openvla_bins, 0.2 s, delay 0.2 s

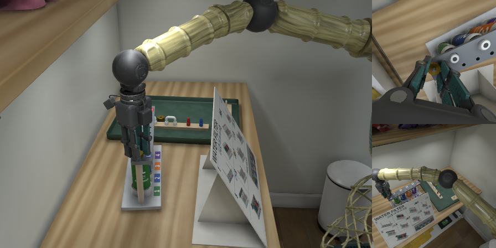R -130 68 1044, 1 88 48, 64 -38 67, 25. Base. Camera 1557, 0 -88 -48

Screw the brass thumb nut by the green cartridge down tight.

128 128 128 128 139 134 0 128 128 128
